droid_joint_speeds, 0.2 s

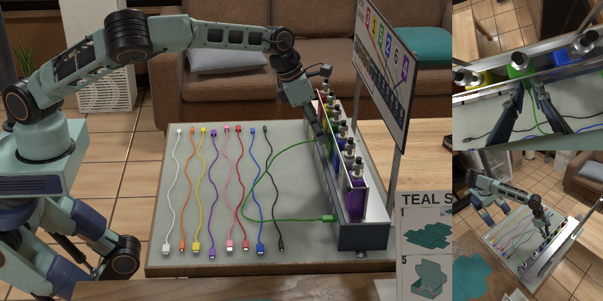R joints -148 -55 -120 76 -62 53 36, 738 10 918, 43 0 -90, 0 -100 0, 20. Torso joints 272. Base. Camera 507 -1218 1623, -1 85 -52, 100 -1 -3

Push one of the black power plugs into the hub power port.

[0.16, 0.18, 0.11, 0.18, 0.08, 0.04, 0.01, 0.86, 0.000, 0.000, 0.000, 0.00]
